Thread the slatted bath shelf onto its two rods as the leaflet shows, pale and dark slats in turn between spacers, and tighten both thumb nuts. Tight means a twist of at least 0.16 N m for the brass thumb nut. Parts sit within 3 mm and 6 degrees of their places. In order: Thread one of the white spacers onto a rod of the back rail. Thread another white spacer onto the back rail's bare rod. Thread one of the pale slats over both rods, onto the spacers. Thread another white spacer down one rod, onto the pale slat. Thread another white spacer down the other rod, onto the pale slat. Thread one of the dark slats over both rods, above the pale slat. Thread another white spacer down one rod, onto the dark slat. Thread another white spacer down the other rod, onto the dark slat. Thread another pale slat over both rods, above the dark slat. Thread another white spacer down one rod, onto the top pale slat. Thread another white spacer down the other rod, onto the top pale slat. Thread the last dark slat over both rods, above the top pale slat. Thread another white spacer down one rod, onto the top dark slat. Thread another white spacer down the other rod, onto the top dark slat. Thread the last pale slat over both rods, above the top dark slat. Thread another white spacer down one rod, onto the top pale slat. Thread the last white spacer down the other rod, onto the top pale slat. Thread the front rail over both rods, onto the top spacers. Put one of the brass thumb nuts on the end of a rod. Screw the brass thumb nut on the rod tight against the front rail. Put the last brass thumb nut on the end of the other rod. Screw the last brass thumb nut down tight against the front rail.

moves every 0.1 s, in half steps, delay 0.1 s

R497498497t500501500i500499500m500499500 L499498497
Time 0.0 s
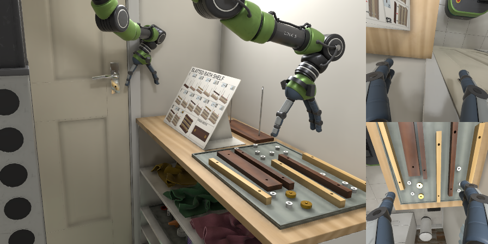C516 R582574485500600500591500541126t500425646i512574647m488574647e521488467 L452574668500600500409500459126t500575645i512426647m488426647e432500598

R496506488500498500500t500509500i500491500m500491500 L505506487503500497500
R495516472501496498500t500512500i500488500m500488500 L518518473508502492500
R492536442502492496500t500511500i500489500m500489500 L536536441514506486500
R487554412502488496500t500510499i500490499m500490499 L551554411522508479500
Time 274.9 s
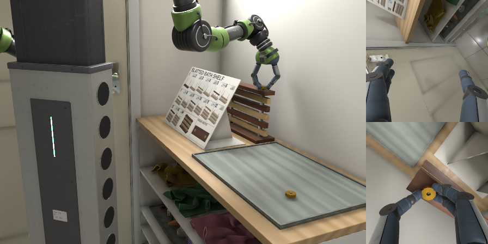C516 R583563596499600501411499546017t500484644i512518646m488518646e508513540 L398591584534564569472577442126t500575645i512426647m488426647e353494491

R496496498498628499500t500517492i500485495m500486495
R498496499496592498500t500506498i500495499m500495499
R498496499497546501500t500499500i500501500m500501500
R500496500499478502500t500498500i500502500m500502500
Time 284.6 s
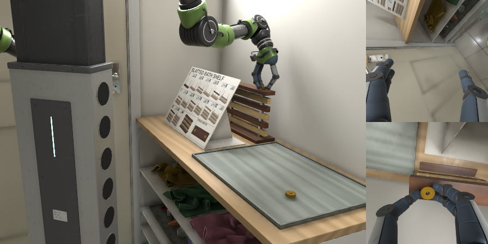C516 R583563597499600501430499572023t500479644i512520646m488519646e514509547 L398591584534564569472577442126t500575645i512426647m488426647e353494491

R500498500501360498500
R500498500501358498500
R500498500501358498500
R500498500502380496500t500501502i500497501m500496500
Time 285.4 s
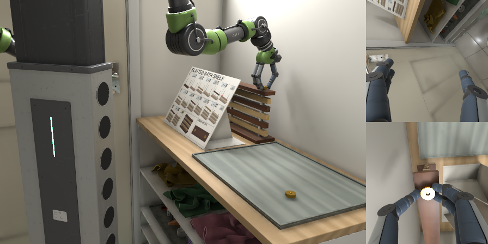C516 R583562597500600500409500458024t500478645i512519647m488519647e503516533 L398591584534564569472577442126t500575645i512426647m488426647e353494491

R501498498500630500500t500526487i500479491m500478491
R501498498499640497500i500482492m500479491
R499496497499642497500t500524489i500481493m500478491
R499496497499644497500
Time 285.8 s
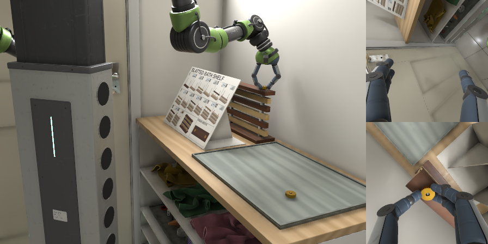C516 R583563596499600501405499530017t500482643i512516645m488517645e507514538 L398591584534564569472577442126t500575645i512426647m488426647e353494491

R499496497498644499500
R499496497498622499500t500512495i500490496m500488496
R499496497496584500500t500500499i500500499m500499500
R499496497497522501500t500498500i500501500m500501500
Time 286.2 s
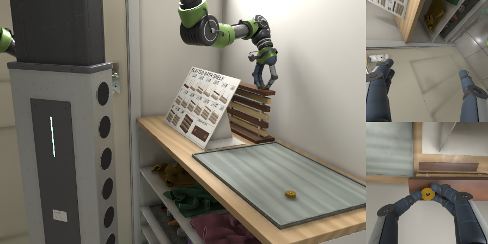C516 R583563596500600501452499588018t500482643i512516645m488517646e515509548 L398591584534564569472577442126t500575645i512426647m488426647e353494491

R501496498499452502500i500501500m500502500
R501498498499398502500
R499498497500370500500
R498498499500360500500
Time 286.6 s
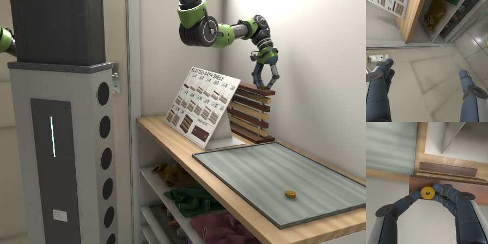C516 R583563597499600500431499572023t500480643i512520646m488519646e514509547 L398591584534564569472577442126t500575645i512426647m488426647e353494491

R498498499501358498500i500498499
R500498500501358498500
R500498500502358496500i500498499
R502498501502384496500i500499500
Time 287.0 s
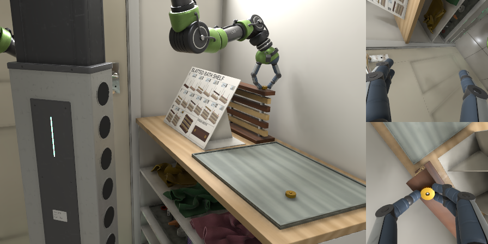C516 R583563597498600499400498498023t500479643i512518645m488520646e506514537 L398591584534564569472577442126t500575645i512426647m488426647e353494491

R502498501504428497500
R500498500504468497500
R500498500m500499499
Rt500501500i500499499
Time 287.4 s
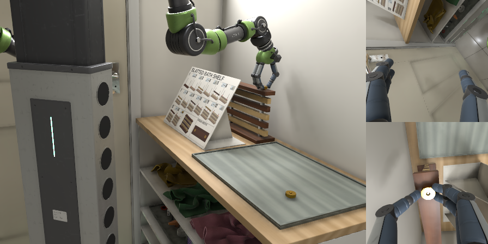C516 R584562597500600500410500457023t500480643i512519646m488520646e503516533 L398591584534564569472577442126t500575645i512426647m488426647e353494491

hold
Rt500499503i500502501m500502501
Rt500500502i500503501
R497500501t500501502
Rt500504500
R497500501499508502500t500509497i500492498m500492498
R498498499499544502500t500520491i500483495m500482494
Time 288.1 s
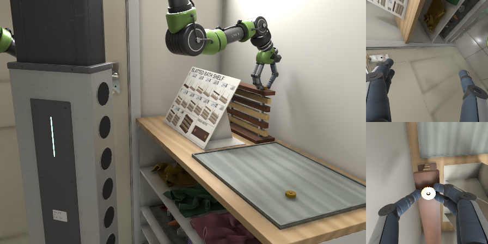C516 R584562597500600500410500457024t500481645i512521646m488522647e503516533 L398591584534564569472577442126t500575645i512426647m488426647e353494491

R497498496499586502500t500527485i500477491m500476490
R497498496500618500500t500526486m500479491
R497498496499632497500t500525487i500479492
R499496497499636497500
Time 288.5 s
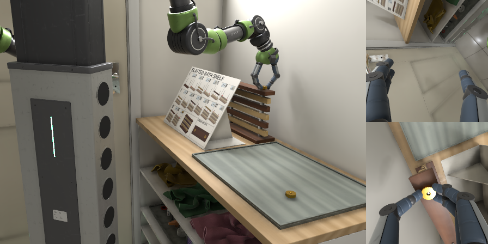C516 R583563597498600500400498495017t500484644i512518646m488518646e505515536 L398591584534564569472577442126t500575645i512426647m488426647e353494491

R499496497498636499500
R498496499498628499500m500480492
R498496499498614499500t500519491i500484494m500484494
R498496499496582498500t500506498i500494499m500495499
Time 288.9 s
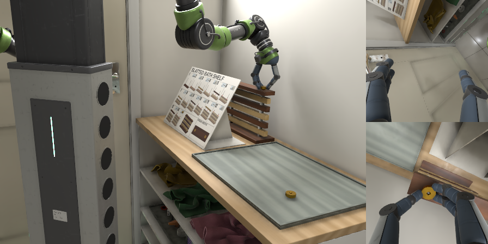C516 R583563596499600501425499567017t500484644i512518646m488518646e512511544 L398591584534564569472577442126t500575645i512426647m488426647e353494491

R498496499497540501500t500499500i500501500m500501500
R497496501499476502500t500498500i500502500m500502500
R499498502500418500500t500498500i500503500m500503500
R500498500500380500500
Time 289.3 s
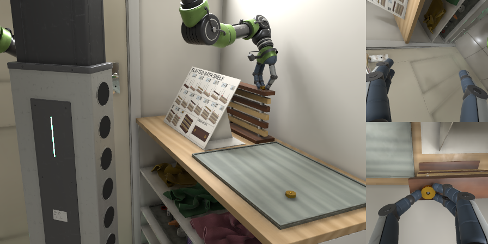C516 R583563596500600500448500586021t500481644i512520646m488519646e515508548 L398591584534564569472577442126t500575645i512426647m488426647e353494491

R498498499500364500500
R498498499501358498500
R498498499501358498500t500500499
R500498500502366496500
